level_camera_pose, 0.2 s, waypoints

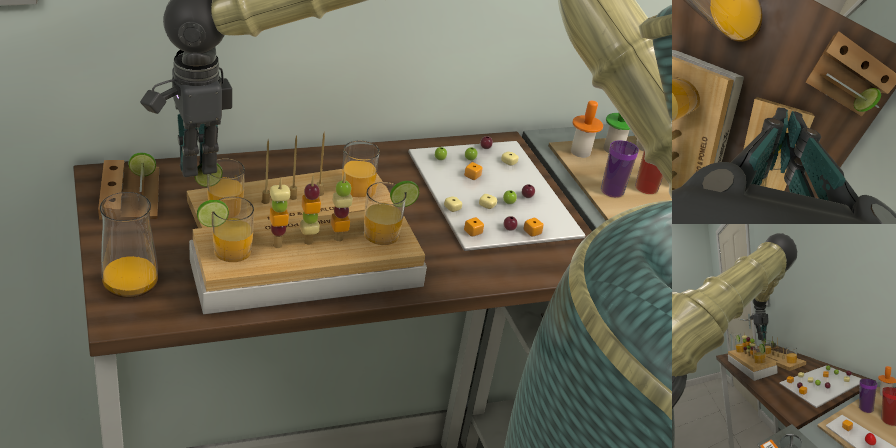R -149 841 1278, 1 100 0, -34 0 94, 5. Base. Camera 955, 4 59 80, 100 -7 0
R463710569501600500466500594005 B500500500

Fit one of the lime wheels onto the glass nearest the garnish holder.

R463710569501600500466500594019
